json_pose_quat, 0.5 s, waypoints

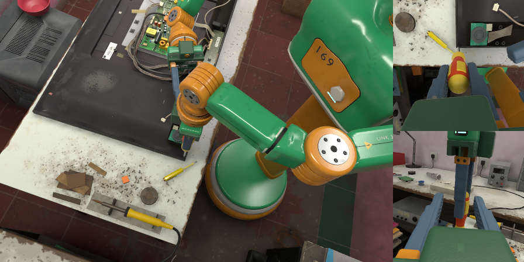R 358 -111 199, 34 94 1, 94 -34 -2, 42. L 391 -51 156, 0 -1 -100, -62 -78 1, 25. Camera 546 141 771, -27 -30 -92, -88 45 11
{"right": {"position": [0.358, -0.111, 0.199], "rotation": [0.412, -0.581, -0.398, -0.578], "gripper": 0.042}, "left": {"position": [0.391, -0.051, 0.156], "rotation": [0.005, 0.944, -0.331, 0.001], "gripper": 0.025}}

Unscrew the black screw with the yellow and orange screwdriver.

{"right": {"position": [0.358, -0.112, 0.198], "rotation": [0.412, -0.580, -0.399, -0.579]}, "left": {"position": [0.390, -0.051, 0.150], "rotation": [0.005, 0.960, -0.280, 0.001], "gripper": 0.000}}
